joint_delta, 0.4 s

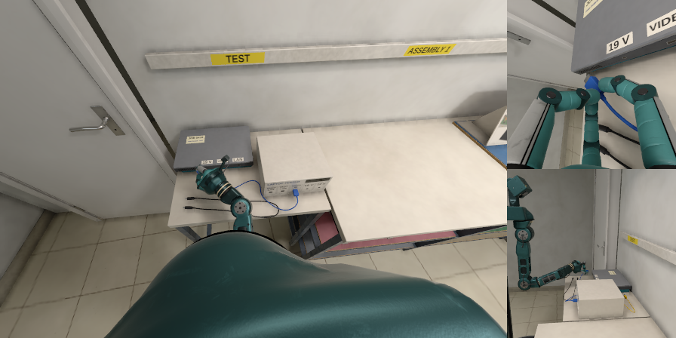R joints 12 -9 122 83 -41 107, 520 69 902, 78 42 -46, -37 -27 -89, 8, tips 0 3 143, 17 10 152, -13 8 152. Torso joints 583. Base. Head -17 55. Camera 98 -21 1467, 55 -17 -82, -30 -96 0

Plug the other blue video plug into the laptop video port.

R301410534550949320504t500501500i465484474m534485474 B500500500 E501500
